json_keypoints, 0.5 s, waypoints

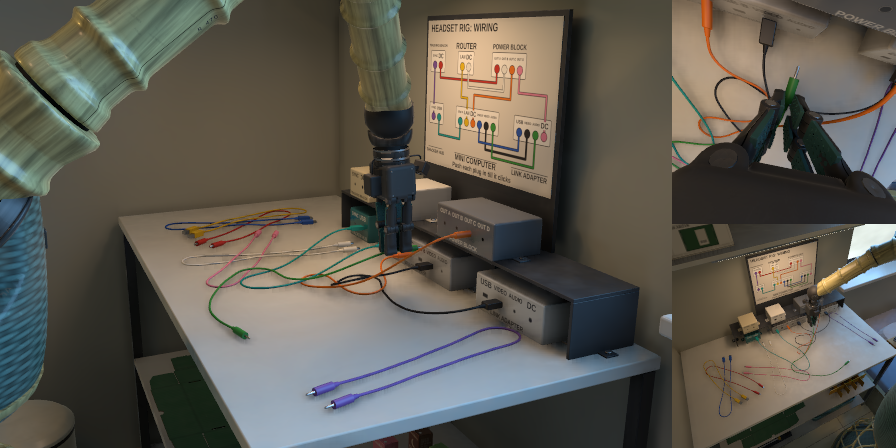R 776 -96 102, 6 -2 -100, -25 -97 1, 11. Camera -18 -1038 464, 56 79 -26, 82 -58 -1
{"arm": {"points": [769.5, -93.1, 221.6, 780.2, -81.0, 101.7, 772.7, -110.5, 102.0]}}

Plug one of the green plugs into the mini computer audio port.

{"arm": {"points": [790.8, -95.6, 165.8, 800.8, -87.2, 46.0, 796.7, -107.1, 46.0]}}
